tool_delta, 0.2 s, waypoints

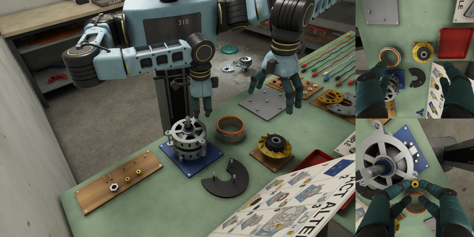R 36 485 596, 0 100 0, -7 0 100, 15, tips 19 -15 131, 19 16 131, -19 15 131, -19 -14 131. L 233 391 524, 0 100 0, 59 0 -81, 110, tips 19 63 131, 19 -63 131, -19 -63 131, -19 63 132. Base. Camera 611, -6 65 76, 100 9 0

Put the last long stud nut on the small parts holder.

R500496500500499529491t500504500i500495500m500496500r500505500 L500500500500501501501t500501500i500499500m500499500r500501500 B500500500
